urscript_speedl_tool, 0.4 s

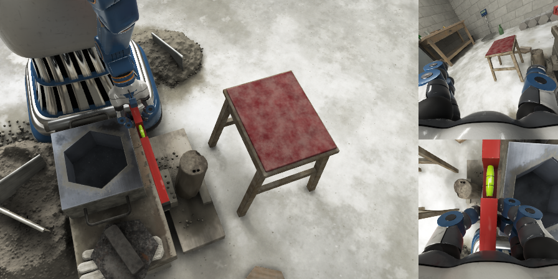R -170 874 539, 19 90 -39, -94 5 -34, 16, tips 0 -19 115, 15 19 117, -16 20 117. L -123 788 1150, 69 7 -72, -69 35 -63, 115, tips 0 72 116, 15 -71 117, -15 -71 117. Camera 1069, 4 88 47, 100 -4 0

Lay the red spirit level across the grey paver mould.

speedl(in_tool([-0.023, 0.223, 0.015, -0.01, 0.00, -0.01]), a=5) # right
rq_move(251) # right
set_thumb([0.000, 0.000, 0.000]) # right
set_index([0.000, 0.000, 0.000]) # right
set_middle([0.000, 0.000, 0.000]) # right
speedl(in_tool([0.000, 0.000, 0.000, 0.00, 0.00, 0.00]), a=5) # left
rq_move(0) # left
set_thumb([0.000, 0.000, 0.000]) # left
set_index([0.000, 0.000, 0.000]) # left
set_middle([0.000, 0.000, 0.000]) # left
